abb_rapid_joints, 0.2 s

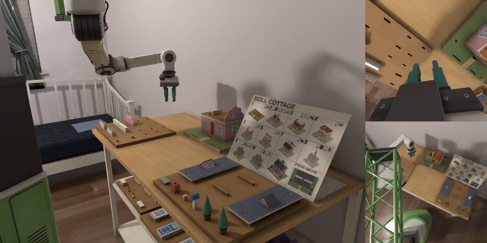R joints -41 61 86 97 -62 -97 -69, 776 -91 997, 0 0 -100, 28 -96 0, 30. Torso joints 573. Base. Camera -511 -815 1314, 85 43 -29, 44 -90 -3
MoveAbsJ [-41.5,61.5,85.7,96.7,-61.9,-96.8,-69.0], vmax, fine, tool0;
g_MoveTo 30.2;
Set_torso [573.4];
Set_base [0.0,0.0,0.0];

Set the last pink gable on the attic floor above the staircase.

MoveAbsJ [-49.1,60.6,86.9,97.0,-61.0,-96.0,-69.6], vmax, fine, tool0;
